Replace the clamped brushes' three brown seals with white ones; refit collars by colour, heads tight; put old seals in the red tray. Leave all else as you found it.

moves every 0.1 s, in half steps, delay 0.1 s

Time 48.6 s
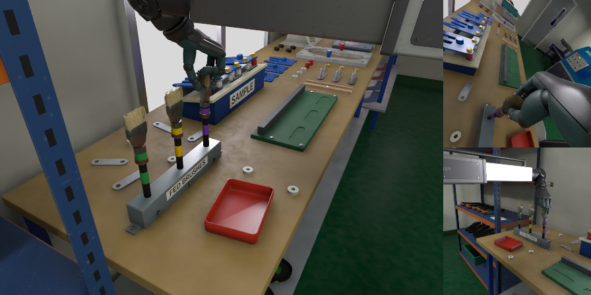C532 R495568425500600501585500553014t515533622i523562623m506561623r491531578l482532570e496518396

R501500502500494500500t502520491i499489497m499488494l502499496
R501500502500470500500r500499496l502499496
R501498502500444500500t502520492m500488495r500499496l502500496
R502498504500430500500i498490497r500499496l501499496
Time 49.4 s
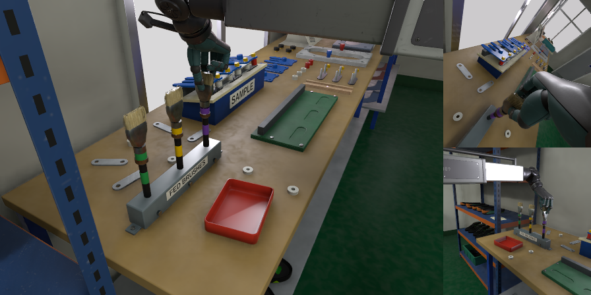C532 R495568426501600500528500596011t516533622i523560622m507558623r492529569l483530559e513518387

R502494504501430502500r500499496l500501498
R502494504501456502500
Rr500500496
hold
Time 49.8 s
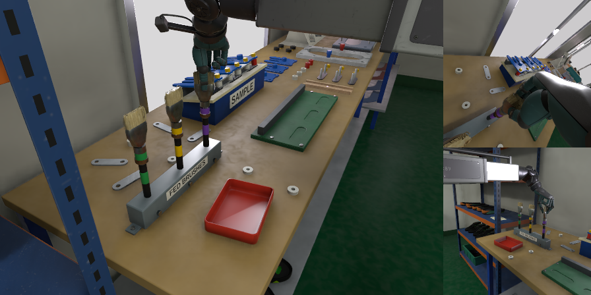C532 R495568426500600500496500600011t516533622i523560622m507558623r492528566l483531557e522518387

R501494502
R501494502500494500500
R501494502498470501500
R500494504498444501500
R500494504500430500500
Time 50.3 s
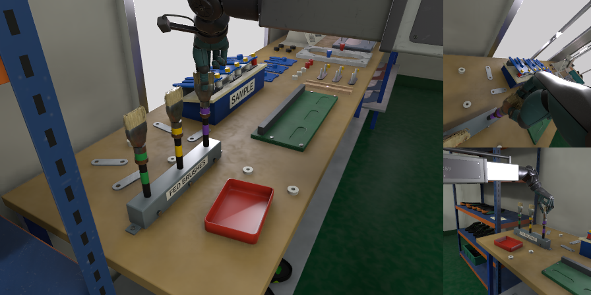C532 R495567426500600500482500598011t516533622i523560622m507558623r492528565l483531557e527518388

R499494503501426502500
R499494503499424503500t500522491i499492498r500501498
R499494503499424503500
R499494503501426502500
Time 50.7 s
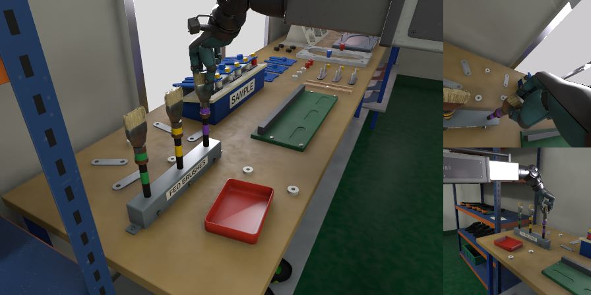C532 R495567426500600500440500580011t516533622i523560622m507558623r492528565l483531557e536518393

R500494504501430502500
R500492504498454501500
hold
hold
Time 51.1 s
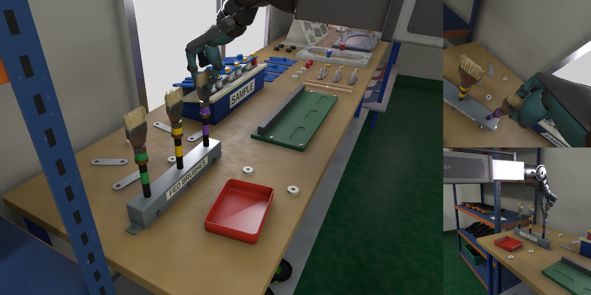C532 R495567426500600500411500546011t516533622i524560622m507558623r492529564l483531557e541518401

hold
R499494503500470500500
R499494503500442500500
R499494503498428501500
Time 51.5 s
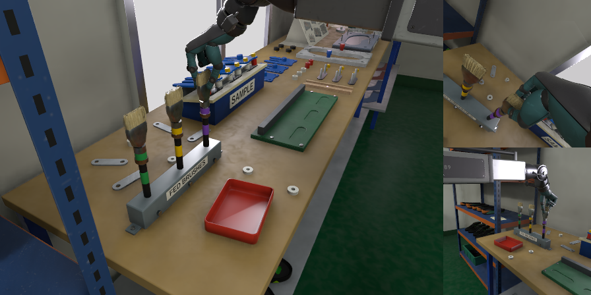C532 R495567426500600500408500538011t516533622i524560622m507558623r492529564l483531557e542518403

R499494503498426501500
R499494503498424501500
R499492503498424501500
R499492503498426501500
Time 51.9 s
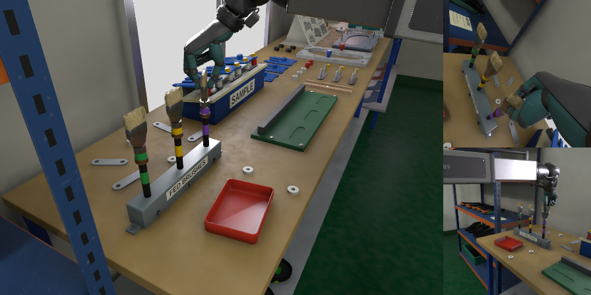C532 R494567426500600500401500487011t517533622i524560622m507558623r492529564l483531557e540518416

R499492503500430500500t498521491
R499492503500454500500
hold
R499494503497496499500
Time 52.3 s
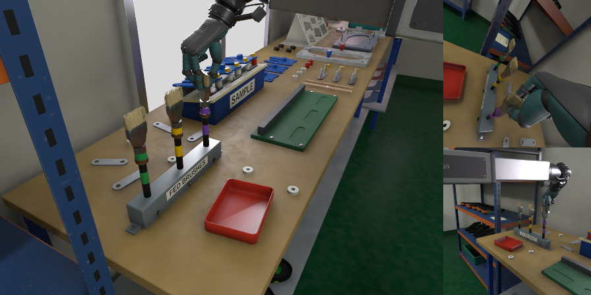C532 R494567426500600501416500445011t517533622i524560622m507559623r492529564l483531557e534518426

hold
hold
Rt498516494i499493498m499491496
Rt499505499i500498500m499497499r500500499
Rt500499500i500501500m500501500r499500500
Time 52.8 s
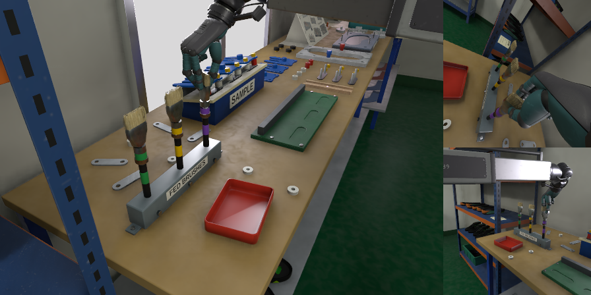C532 R494567426500600500417500444012t516533622i524561623m507559623r492529564l483531557e533518427

R499494503r499500500
Rt500499499m500500499r500500499
Ri500501500m500500499r500500499
Rt500497500i500503500m500503500
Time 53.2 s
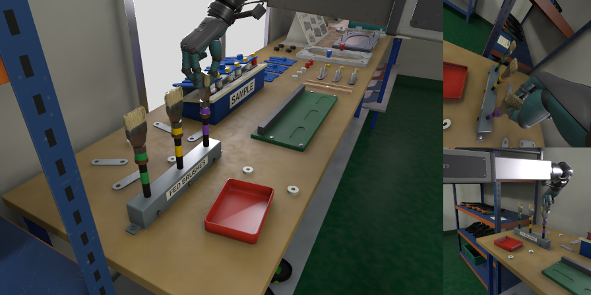C532 R494566426500600500417500444015t516532622i524562623m507561623r492529565l483531557e533517428

Rt500494500i500507500m500508500r500500503l500500504
Rt499491500i500509500m500511500r500501507l500500505
Rt499490500i500510500m499511500r500501505l500501510
Rt499489500i500510500m499511500r499500503l500500505
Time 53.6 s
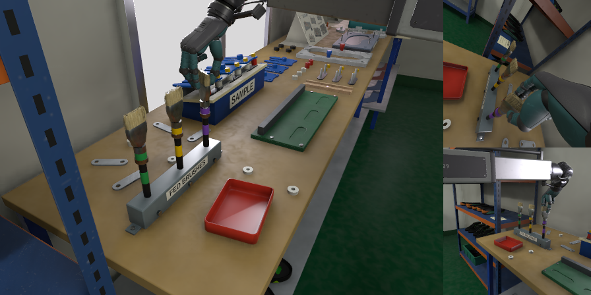C532 R494566426500600500417500444030t516525622i524570623m507570623r492529569l483531561e533517428

Rt500489500i500511500m499511500r499501503
Rt500491500i500509500m500509500r499501503l500501502
Rr500501503
Rr500501503l500501502
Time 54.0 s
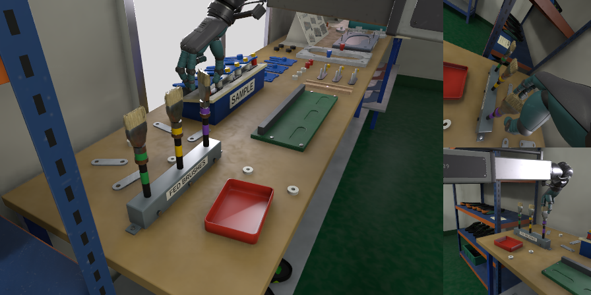C532 R494566426500600500417500444056t515512622i524583623m506583623r491530574l482532566e533517428

Rr500501503l500501502
R501500502500508500500r500501503l500501505
R500502500500544500500
R500502500500584500500r500500501l500500502
